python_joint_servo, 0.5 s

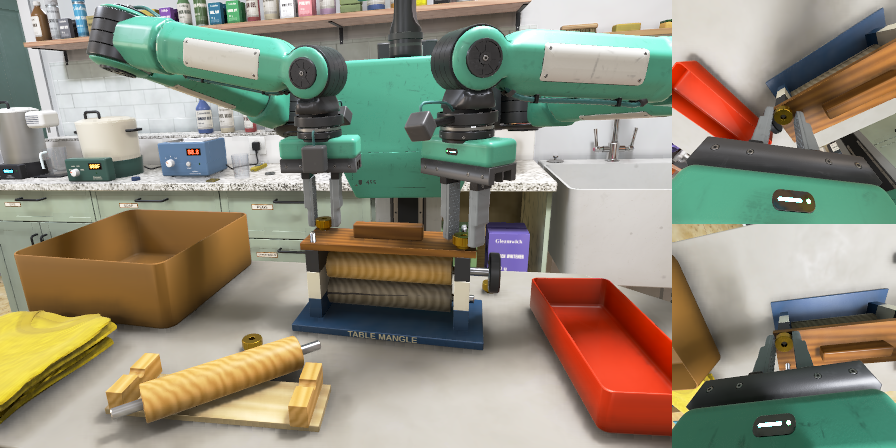R joints 115 34 -108 116 -72 78 79, 487 -111 146, -2 0 -100, 4 100 -1, 25. L joints 95 30 -86 101 -84 95 -156, 563 86 148, -1 0 -100, -74 -67 1, 31. Torso joints 606. Base. Camera 1138 32 334, -94 -18 -29, -17 98 -5
right.servo_j([2.013, 0.593, -1.893, 2.019, -1.255, 1.370, 1.374])
right.gripper.move(0.025)
left.servo_j([1.667, 0.515, -1.508, 1.759, -1.463, 1.665, -2.720])
left.gripper.move(0.031)
torso.move(0.606)
base.move(0.000, 0.000, 0.000)

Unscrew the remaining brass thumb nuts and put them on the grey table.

right.servo_j([1.928, 0.613, -1.790, 2.015, -1.305, 1.444, 0.266])
right.gripper.move(0.021)
left.servo_j([1.688, 0.515, -1.535, 1.756, -1.448, 1.645, -2.314])
left.gripper.move(0.020)
torso.move(0.605)
